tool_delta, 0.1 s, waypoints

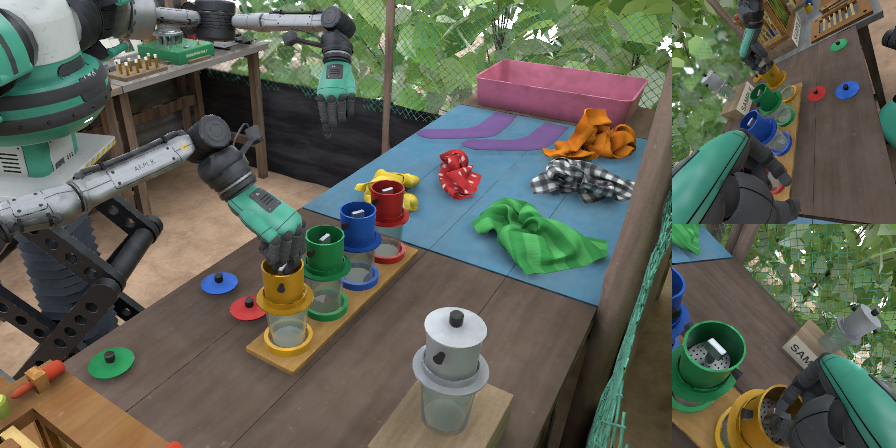R -88 490 712, -1 100 1, 92 1 -40, 0, tips 15 39 124, 17 56 125, 6 45 63, -11 43 56, -22 42 51. L -20 428 1125, 0 100 0, 7 0 100, 5, tips 15 -32 124, 15 -61 125, 6 -44 74, -10 -40 66, -21 -39 60. Base. Camera 649, -1 51 86, 100 1 0

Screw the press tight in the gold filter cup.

R500500502499499524500t503511497i500490497m500500500r500500500l501499501 L499500500500500501501t500500500i500499500m500500500r500500500l500500500 B501500500
